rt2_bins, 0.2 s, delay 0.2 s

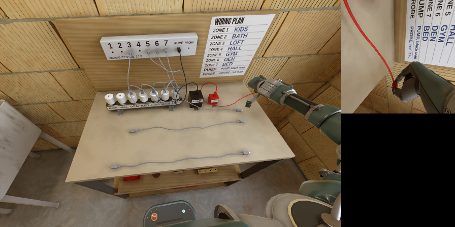R 607 -599 74, 19 -73 -66, 97 25 -1, 2, tips 15 33 124, 18 56 126, 6 44 69, -10 40 61, -21 39 56. Base. Head -9 52. Camera 127 -18 583, 60 -9 -79, -15 -99 0

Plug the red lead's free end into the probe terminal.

0 131 159 147 127 128 153 255 128 128 128 128 128 128 128 128 127 128 129 126 128 129 127 128 128 128 128 128
